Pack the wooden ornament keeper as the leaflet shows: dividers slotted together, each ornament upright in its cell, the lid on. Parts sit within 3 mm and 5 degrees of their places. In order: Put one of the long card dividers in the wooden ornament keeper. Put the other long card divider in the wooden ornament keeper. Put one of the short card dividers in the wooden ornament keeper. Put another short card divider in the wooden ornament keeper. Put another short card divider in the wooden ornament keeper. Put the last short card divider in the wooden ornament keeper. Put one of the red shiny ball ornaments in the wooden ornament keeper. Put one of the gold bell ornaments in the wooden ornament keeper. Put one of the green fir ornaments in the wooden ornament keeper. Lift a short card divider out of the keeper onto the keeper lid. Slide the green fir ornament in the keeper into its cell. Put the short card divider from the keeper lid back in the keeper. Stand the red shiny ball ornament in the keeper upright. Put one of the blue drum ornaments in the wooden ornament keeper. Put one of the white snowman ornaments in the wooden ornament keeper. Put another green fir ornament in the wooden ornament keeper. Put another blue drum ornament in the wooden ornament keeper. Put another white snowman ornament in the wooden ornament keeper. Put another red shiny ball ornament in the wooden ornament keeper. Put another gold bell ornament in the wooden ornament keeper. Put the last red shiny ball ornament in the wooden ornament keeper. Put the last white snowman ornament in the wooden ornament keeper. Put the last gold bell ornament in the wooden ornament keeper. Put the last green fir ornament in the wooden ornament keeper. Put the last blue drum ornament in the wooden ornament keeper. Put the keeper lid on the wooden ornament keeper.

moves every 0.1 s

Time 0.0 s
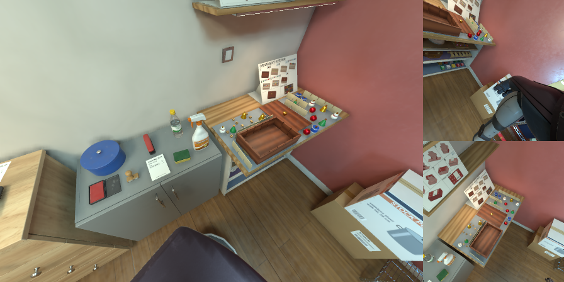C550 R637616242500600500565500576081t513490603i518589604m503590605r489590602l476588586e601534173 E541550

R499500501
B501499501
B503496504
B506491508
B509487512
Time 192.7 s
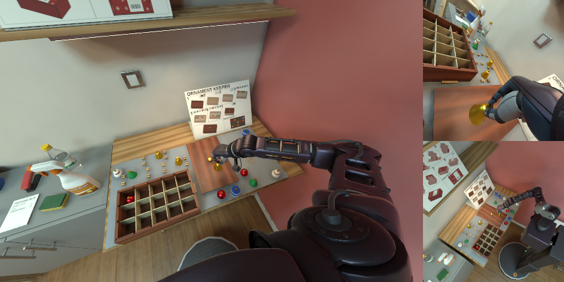C550 R507636333494600503413494549002t513529605i513549606m505536557r491534552l482534546e589576296 E480550

R433499478
R433499478
R434499478
R434499478
R434500477e439524510
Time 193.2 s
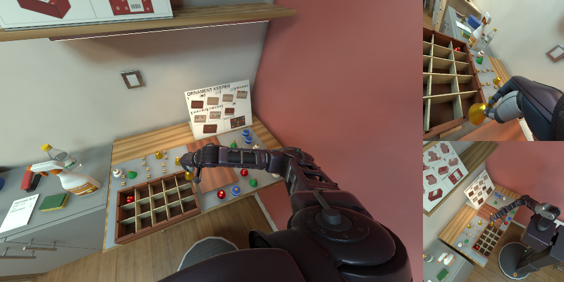C550 R471636321494600503413494549001t514529605i513549606m505536557r491534551l482534546e564594304 E480550

R434500478e437516509
R433499478e435513505
R434499478t499506498e435511499
R436499477e436508494
R440499479501501501500e440504491
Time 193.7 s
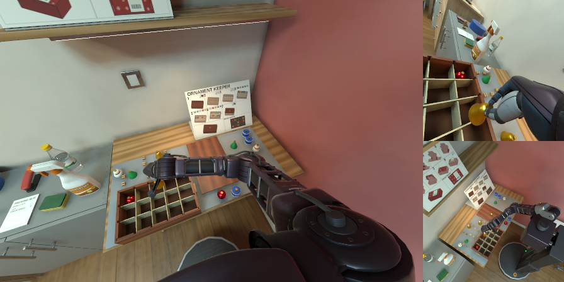C550 R438636311495600503413494549002t513529605i513549606m505536557r491534551l482534546e531601305 E480550

R447500481
R459505485
R472510490
R485515495
R493516497
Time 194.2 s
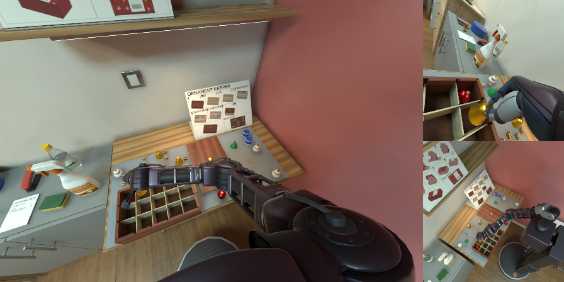C550 R423640306494600503414493550002t513529605i513549606m505536557r491534551l482534546e513602300 E480550

R499511499
hold
R500501499
hold
hold
hold
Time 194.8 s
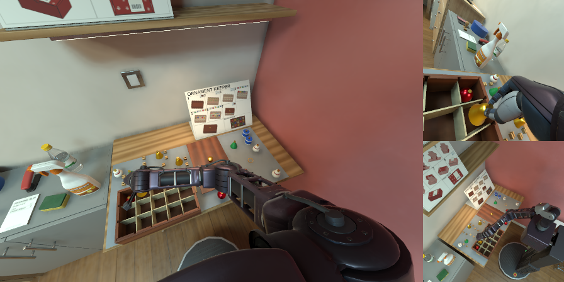C550 R422642305494600504414493550002t513529605i513549606m505536557r491534551l482534546e513603298 E480550

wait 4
R501500499
hold
hold
hold
R499507500
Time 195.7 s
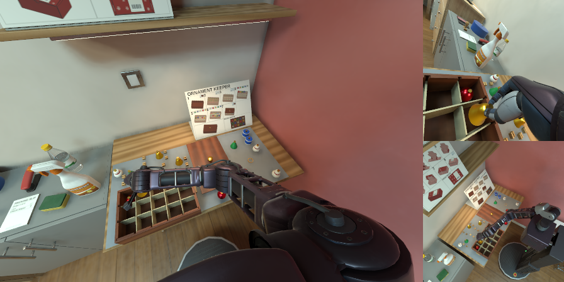C550 R423642305494600504414493550002t513529605i513549606m505536557r491534551l482534546e513603298 E480550

R499515500t501507499
R500523499501500500500
R500526499
R500523499
R500517499
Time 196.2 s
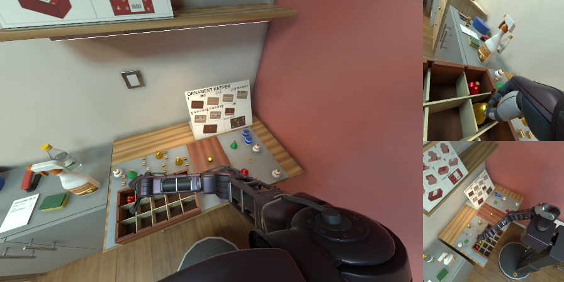C550 R422653306494600504414492550002t513529605i513549606m505536557r491534551l482534546e513606295 E480550

R500512499
R500508499
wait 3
Rt500503499i500497499
Rt499500500i500499500
Rt500498500i500502500
Rt500496500i500504500
